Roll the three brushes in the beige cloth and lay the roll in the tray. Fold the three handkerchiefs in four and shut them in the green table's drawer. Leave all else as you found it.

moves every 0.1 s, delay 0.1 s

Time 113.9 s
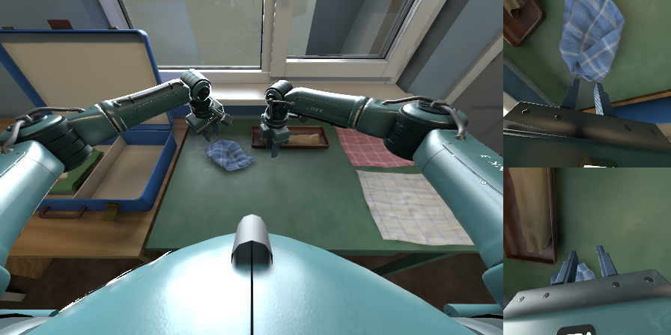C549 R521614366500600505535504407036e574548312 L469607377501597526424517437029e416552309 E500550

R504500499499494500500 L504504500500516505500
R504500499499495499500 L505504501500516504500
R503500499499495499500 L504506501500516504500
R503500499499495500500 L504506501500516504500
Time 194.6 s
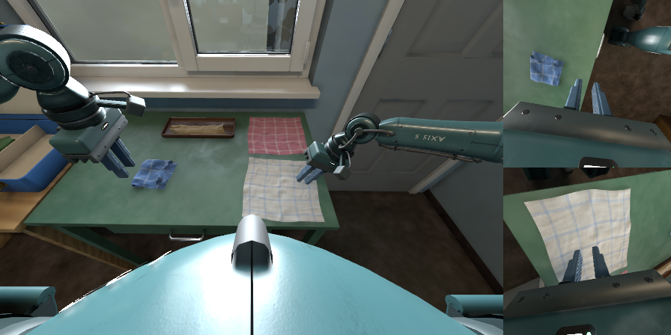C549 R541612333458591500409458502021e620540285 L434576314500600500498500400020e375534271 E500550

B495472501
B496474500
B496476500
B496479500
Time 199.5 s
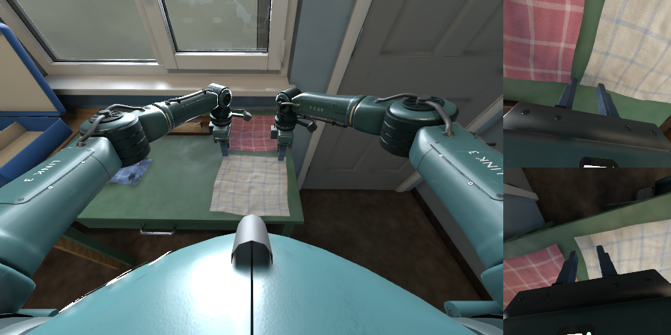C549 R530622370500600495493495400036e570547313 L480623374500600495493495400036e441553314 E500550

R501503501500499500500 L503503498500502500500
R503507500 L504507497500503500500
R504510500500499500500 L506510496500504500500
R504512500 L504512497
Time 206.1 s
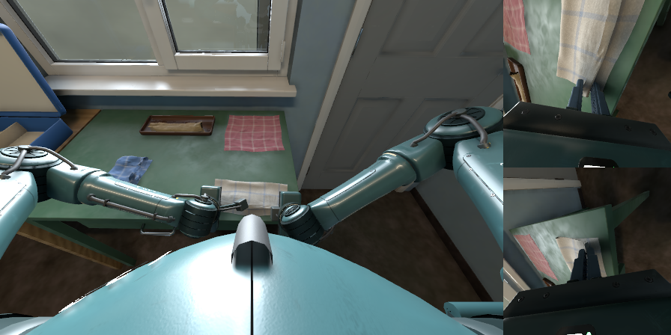C549 R525626318501580560495560420013e588549307 L476626321501579561492561421016e403561300 E500550

hold
hold
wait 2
R500500497497500500500 L500501496497500500500
R500500492494500500500 L500501491494500500500
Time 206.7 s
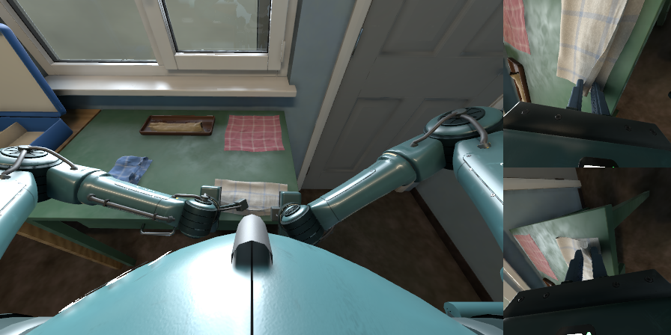C549 R525626318501581559495559420016e588548307 L476626321501580560492560420016e403561300 E500550

R499499485491500500500 L499501484490500500500
R499499479487500500500 L499500479486500500500
R499499476485500500500 L500499476484500500500
R499497477484500500500 L500497476484500500500
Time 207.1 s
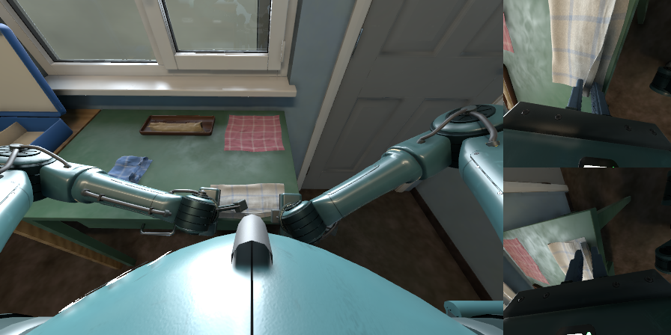C549 R525625310501589545495545411016e590547306 L476626313501590544491544411016e402560300 E500550

R500491483484500500500 L500491483485499500500
R501484491486500500500e508480498 L500484490486499499500
R501479495489500500500 L501479495488500499500
R501478497492500500500 L501479497491500500500
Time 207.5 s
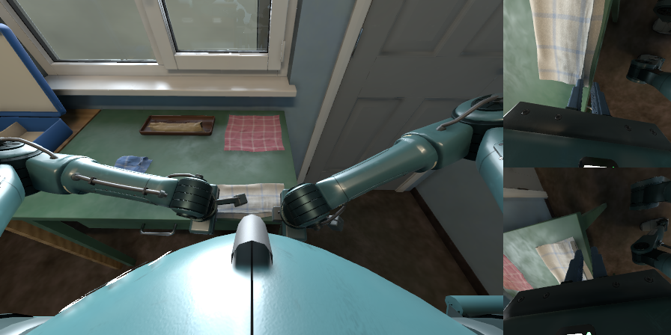C549 R525619305500597526495526404016e593540306 L476620308501597526492526404016e400555300 E500550

R501482499495500500500 L501483498495500500500
R501489500497500500500 L501490499498500500500e500492502
L500495500499500500500e500495501
Le500497501
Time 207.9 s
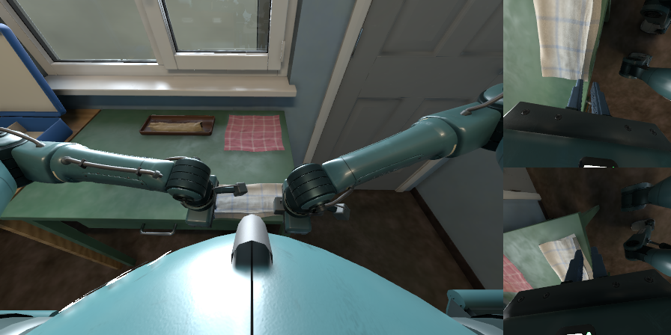C549 R525614304500598521495521402016e595536305 L476615307500598521491521403016e400552301 E500550

hold
hold
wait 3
L501501500
hold
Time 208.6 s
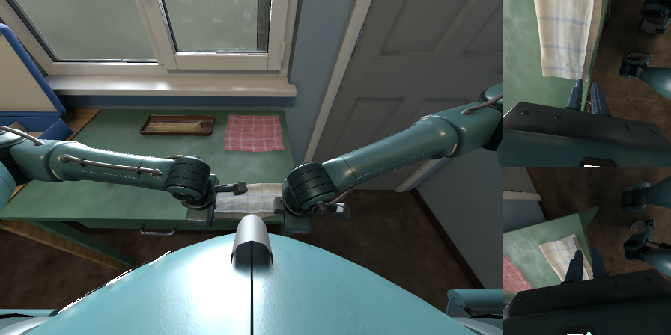C549 R525614305500598521495521402016e595536305 L476615307500598521491521403016e400552301 E500550

hold
hold
R498499502499502500520 L497499501500500500520
R497498505499505501500 L493497502499500500500
R494497509498510502500 L487494504498499500500
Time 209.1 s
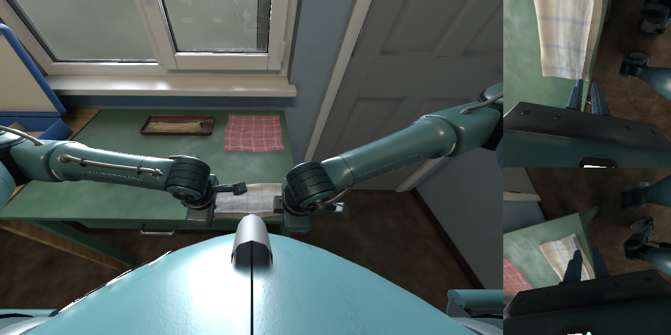C549 R524614305500598520492520402030e594536305 L475614308500598520491520402016e399551300 E500550

R492496512497514502500 L482492505498499499500
R489496513497516503500 L479492507498499499500
R487497513498517503500 L478492509498499500500
R486498513498518503500 L479491510497499500500
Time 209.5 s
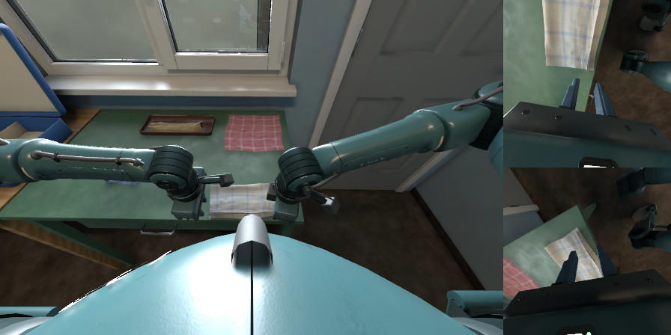C549 R520612311500599516470516406036e592537306 L466611311500598517493517402036e391548294 E500550

R485498513497517502500 L479491511497499500500
R484499512497517502500e485500507 L478492512498499499500
R483499511497517502500e484501506 L478492512498499499500e486490485
R482499510498518502500 L479492512497499500500
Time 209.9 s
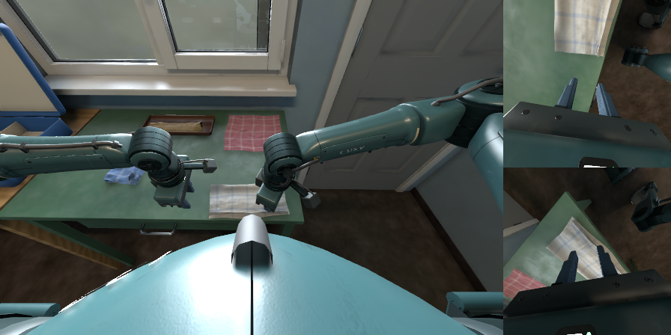C549 R514611316501599512446510416036e586538309 L457607316501599514494514401036e384544288 E500550

R482500509498518502500 L479492513497499500500
R481501508498517502500 L479493514
R480500507498517502500 L479492515498499500500
R478501507498518501500 L480492515498499500500
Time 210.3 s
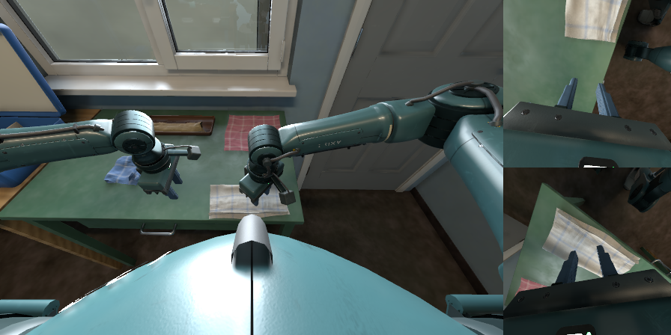C549 R506612319500600508426506433036e578541311 L449605322500599510495510401036e380542283 E500550

R478503506498517501500 L480493516497499500500
R476505506498517501500 L480494518
R475507506498518500500 L480493519498499500500
R473508505498518499500 L480493520498499499500
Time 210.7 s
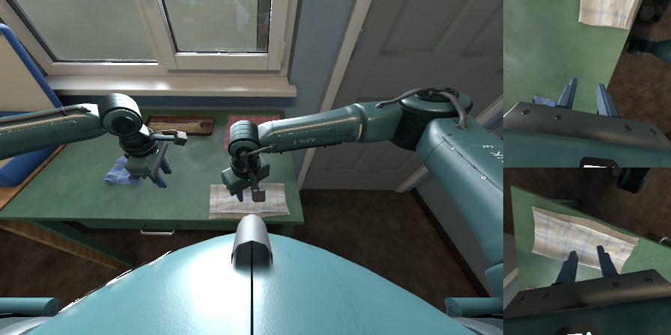C549 R496614322501600505411503454036e568544313 L440602329500600506496506400036e379540281 E500550

R471509505498517499500 L480493521498499499500
R470511504499517500500 L480494522498499500500
R469512504499517499500 L481494523497499500500
R469512503499517499500 L481494523
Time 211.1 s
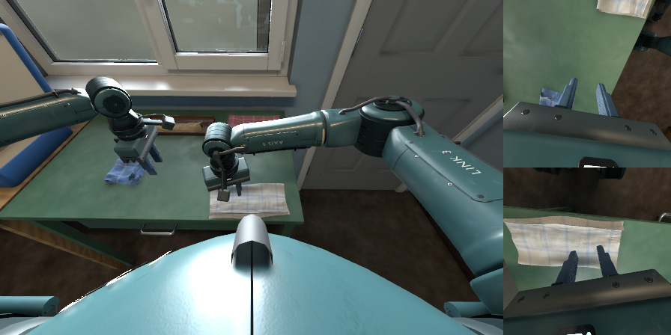C549 R483618324504600502403504477036e554548313 L432599339501600503498503400036e379539282 E500550

R470511502499516499500 L483495521498500500500
R477508501500512499500 L487496516
R485505501500507499500 L492497511499499500500
R493503501500503500500 L496499505
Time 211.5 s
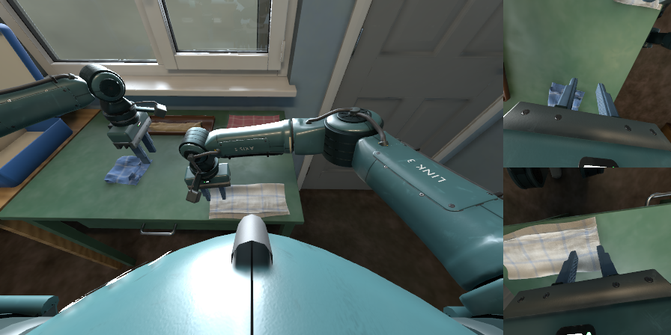C549 R474622325506600500400506495036e542552311 L426598346501600500498500400036e381539285 E500550

L499500502
hold
hold
R499502500
R498504500500499500500
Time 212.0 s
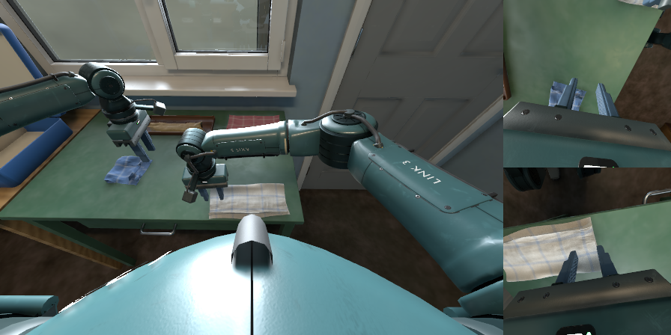C549 R473622325505600500400505496036e542552311 L426598347501600500499500400036e381539285 E500550

R496507500500498500500
R495510500500498500500
R496512500500498500500
R498513500
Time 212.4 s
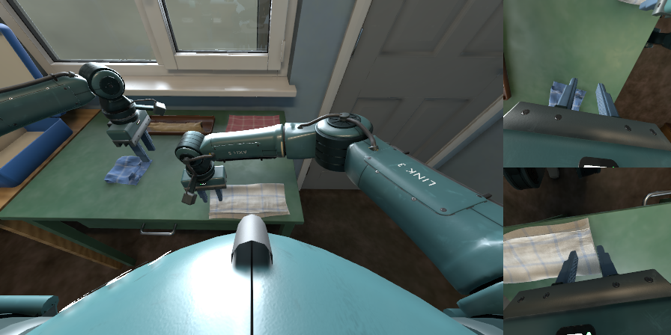C549 R471626325505600499400505494036e539554310 L426598347501600500499500400036e381539285 E500550

R499510500
R500506500
R500503500
hold
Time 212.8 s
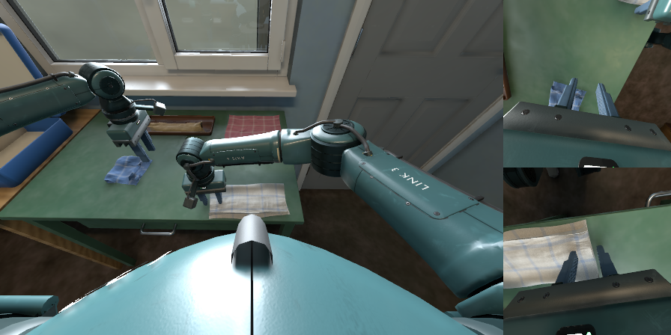C549 R471629325505600500400505493036e539556310 L426598347501600500499500400036e381539285 E500550

hold
R502502500500500500494
R504502500
R506502500500500499494
R507502501
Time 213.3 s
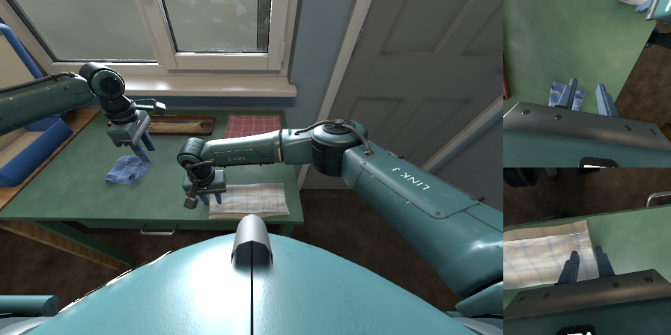C549 R471629325504600500400504493027e540556310 L426598347501600500499500400036e381539285 E500550

R506502501500500499494
R506502501
R504501501500500499494
hold
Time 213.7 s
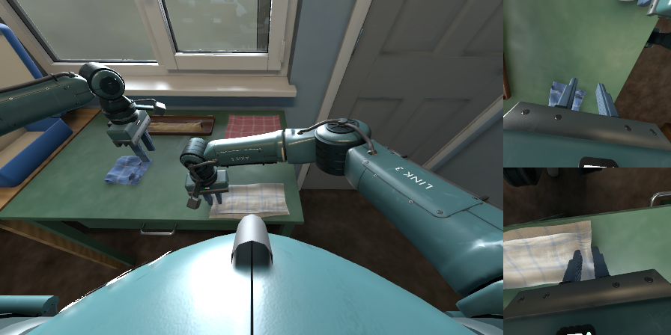C549 R473629325505600500400505493017e541555310 L426598347501600500499500400036e381539285 E500550

R501502500500500500495
hold
R500502500499500500497
hold
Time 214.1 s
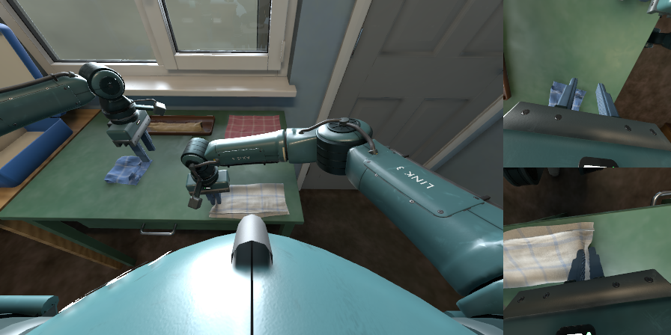C549 R474629325505600500400505493006e541555310 L426597347501600500499500400036e381539285 E500550

R500502499500500500497
hold
hold
R502498500
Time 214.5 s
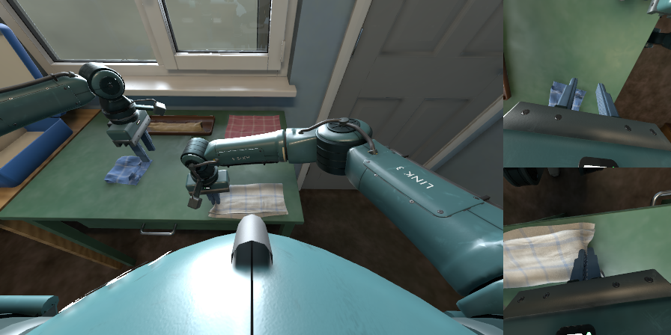C549 R473629325505600500400505493004e541555310 L426598347501600500499500400036e381539285 E500550

R504493500
R507485501500501502504
R509479500500501503500
R513477501499501504500
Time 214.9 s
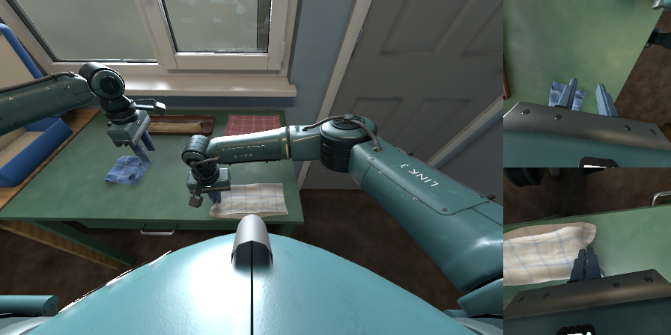C549 R476625325504600500400504493004e546552312 L426598347501600500499500400036e381539285 E500550

R515477501499500506500
R517479501500501508500
R519481501500501510500
R521484501500501511500
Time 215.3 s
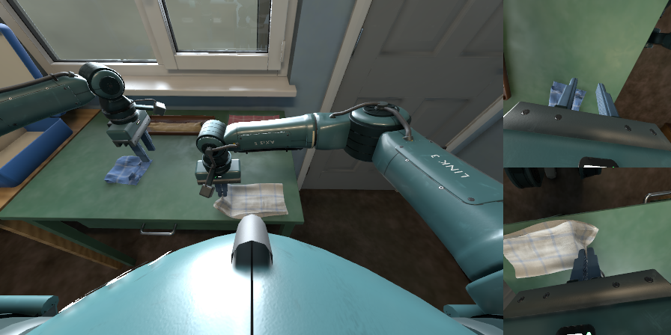C549 R482615325494600500400494494004e561549313 L426598347501600500499500400036e381539285 E500550

R522486501499501512500
R523489501499501512500
R525492501499501511500
R525495502500501511500
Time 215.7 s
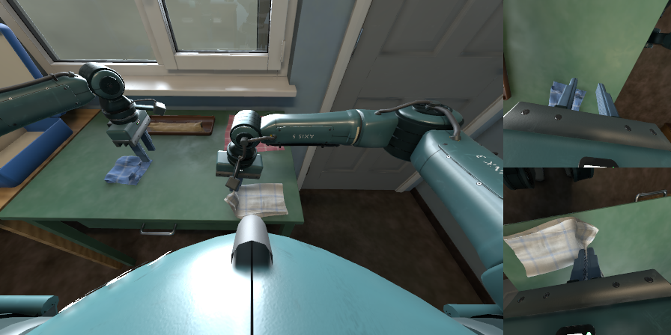C549 R491610326477597500403477496004e579549310 L426598347501600500499500400036e381539285 E500550

R526497502500501511500e542503484
R526500502500501511500
R525504501499501511500
R524508501499501511500
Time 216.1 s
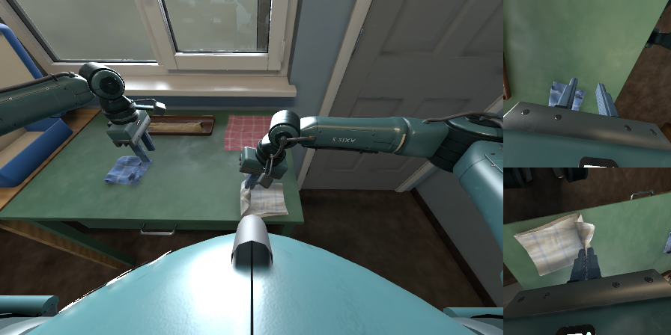C549 R502609326462592501408462497004e596552302 L426598347501600500499500400036e381539285 E500550

R524510501499501510500
R523512502499501510500
R522514502500501509500
R521517502500501509500
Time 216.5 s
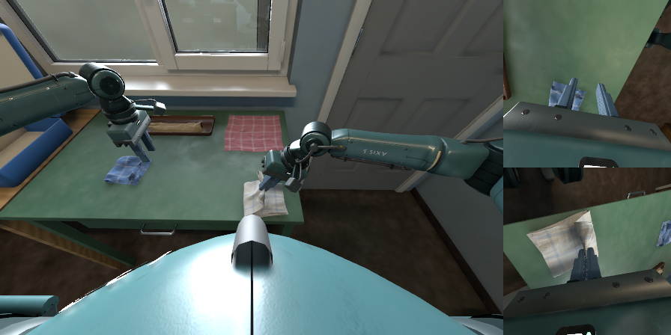C549 R512614327448586501414448498004e608557292 L426598347501600500499500400036e381539285 E500550

R519518501500501508500
R517519501500501508500
R515518501500500507500
R511515501499500505500
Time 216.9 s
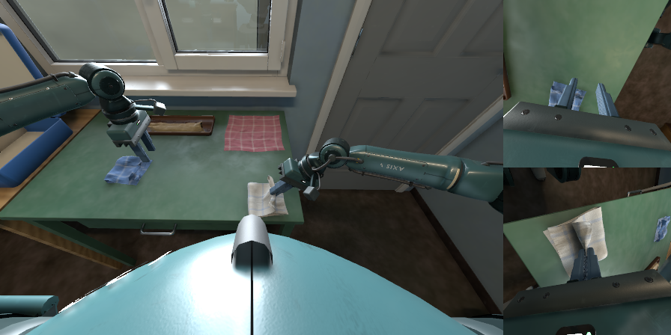C549 R520621327439579501421439499004e614561284 L426598347501600500499500400036e381539285 E500550

R507510501499500503500
R503505500
hold
hold
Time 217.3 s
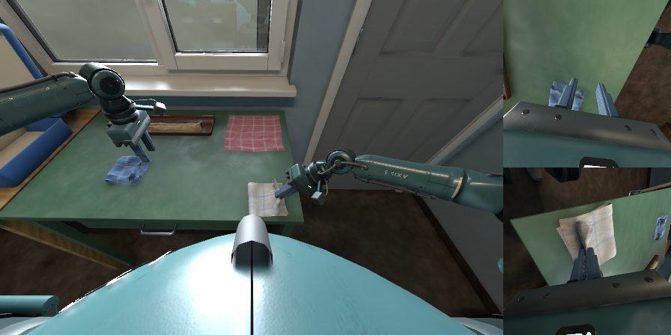C549 R523625327436577501423436500004e615563282 L426598347501600500499500400036e381539285 E500550

hold
R500498500500500500514
hold
hold
hold
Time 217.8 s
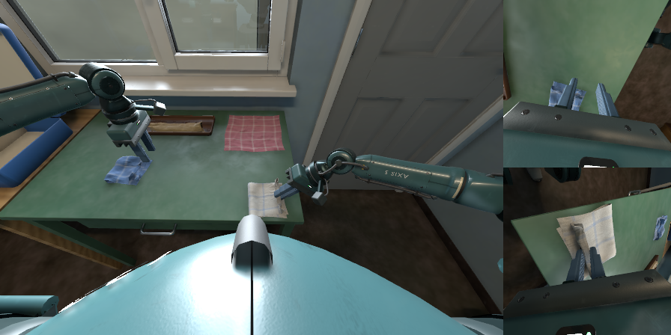C549 R523625327436577501423436500018e615562282 L426598347501600500499500400036e381539285 E500550

hold
hold
R504499500
R508499500
R515499500
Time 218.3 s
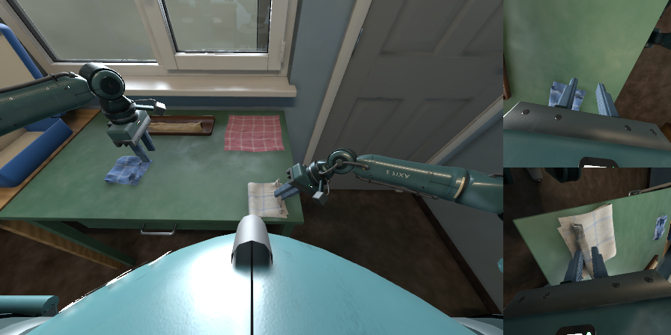C549 R525624327436577501423436500018e616562281 L426598347501600500499500400036e381539285 E500550

R521499500500500499500
R525499501500500497500
R525498502501499495500
R523494504503497492500
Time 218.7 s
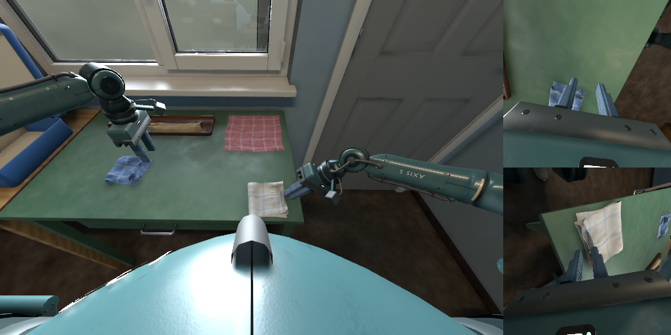C549 R534624327439579501421439499018e620559277 L426598347501600500499500400036e381539285 E500550

R519489506504494490500
R515486508505492489500
R510486508505491488500
R506486507505491489500e495485513
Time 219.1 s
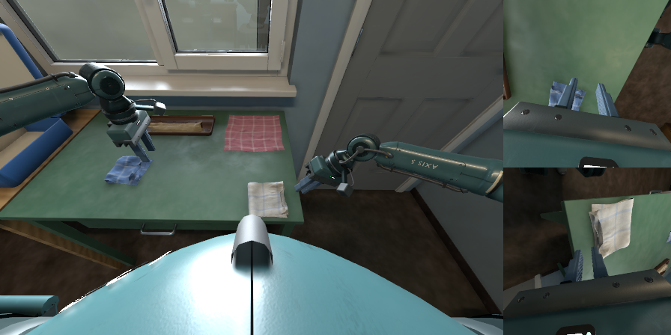C549 R541618330452588501413452487018e620555279 L426598347501600500499500400036e381539285 E500550

R504487506504491490500e494486513 Le499496502
R502489505503493492500e495493509
R500493503502496495500e496497506
R500497502501498498500
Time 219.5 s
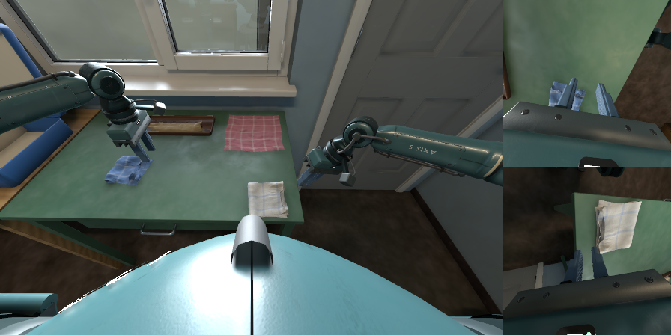C549 R542614332462593501410463476018e618551283 L426598347500600500499500400036e381538285 E500550

hold
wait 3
B501500500
B503500500
B505500500
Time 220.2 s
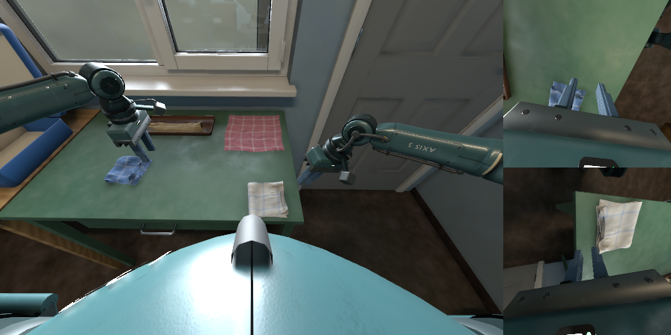C549 R542613332462593501410464475018e618550284 L426598347501600500499500400036e381538285 E500550

B506500500
B507500500
B508500500
B509500500
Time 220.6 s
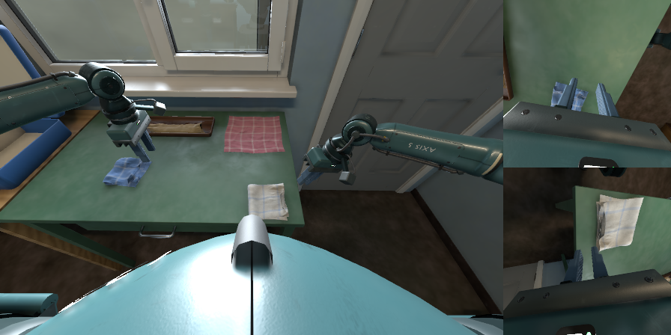C549 R542613332462593501410464475018e618550284 L426598347501600500499500400036e381538285 E500550

B509500500
B510500500
B510500500
B511500500
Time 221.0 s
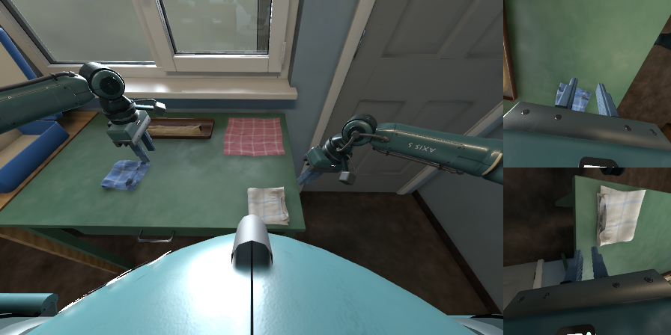C549 R542613332462593501410464475018e618550284 L426598347501600500499500400036e381538286 E500550

B511500500
B511500500
B510500500
B509500500
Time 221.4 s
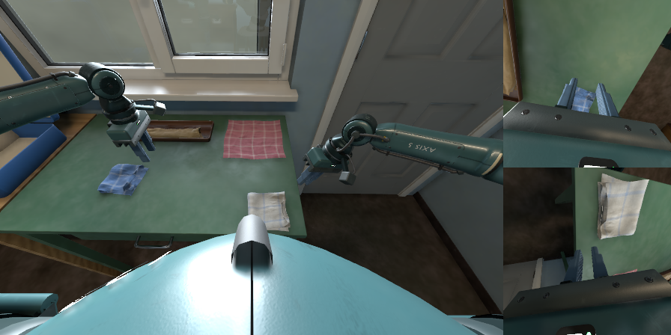C549 R542614332462593500410464475018e618550284 L426598347501600500499500400036e381538285 E500550

B508500500
B507500500
B506500500
B505500500
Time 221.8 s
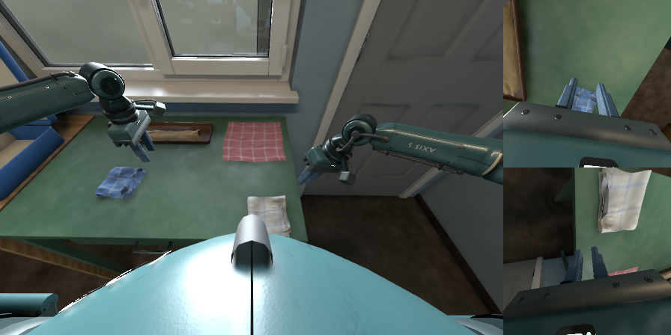C549 R542614332462593500410464475018e618550284 L426598347501600500499500400036e381538285 E500550

B504500500
hold
hold
hold
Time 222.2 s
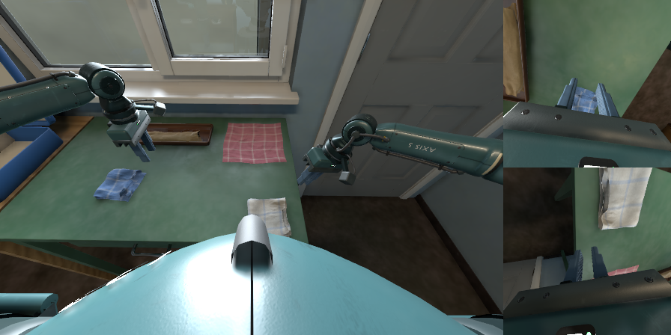C549 R542614332462593500410464475018e618550283 L426598346501600500499500400036e381538285 E500550

hold
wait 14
R499500503501498499518 L504500502
R498500508502495498500 L509501505
R496500514504491497500 L517503510
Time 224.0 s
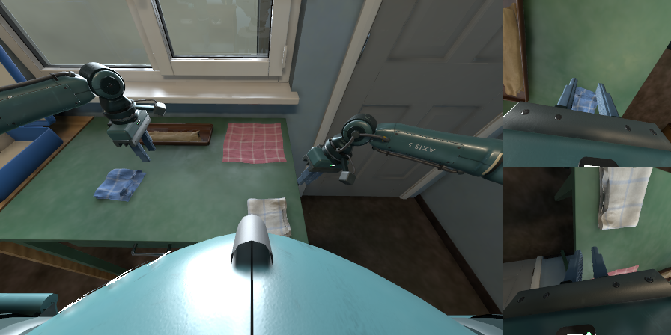C549 R542613333463593501410465473024e617550285 L427598347501600500499500400036e382538286 E500550

R495500519505487496500 L523504514501500500500
R494500522506485495500 L527505516
R495501523506484494500 L528506516
R495501522506483494500 L528507516501500501500
